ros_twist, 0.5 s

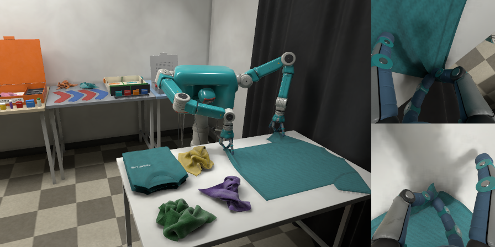R 382 115 834, 1 0 -100, -33 95 0, 0, tips 0 -7 121, 79 0 120, 0 6 121, -79 0 120. L 119 528 833, 0 -1 -100, 32 -95 1, 0, tips 0 6 121, 75 0 122, 0 -6 120, -76 0 122. Base. Camera 1864 -230 1615, -92 6 -39, 5 100 3

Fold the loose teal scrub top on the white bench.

right_twist: {linear: {x: 0.004, y: -0.004, z: 0.002}, angular: {x: 0.00, y: 0.00, z: 0.00}}
right_gripper: {position: 0.000}
right_thumb: {thumb_x: 0.000, thumb_y: 0.000, thumb_z: 0.000}
right_index: {index_x: -0.005, index_y: 0.000, index_z: 0.003}
right_middle: {middle_x: 0.000, middle_y: 0.000, middle_z: 0.000}
right_ring: {ring_x: 0.005, ring_y: 0.000, ring_z: 0.003}
left_twist: {linear: {x: 0.006, y: 0.000, z: 0.000}, angular: {x: 0.00, y: 0.00, z: 0.00}}
left_gripper: {position: 0.000}
left_thumb: {thumb_x: 0.000, thumb_y: 0.000, thumb_z: 0.000}
left_index: {index_x: 0.000, index_y: 0.000, index_z: 0.000}
left_middle: {middle_x: 0.000, middle_y: 0.000, middle_z: 0.000}
left_ring: {ring_x: 0.000, ring_y: 0.000, ring_z: 0.000}
cmd_vel: {linear: {x: 0.000, y: 0.000}, angular: {z: 0.002}}
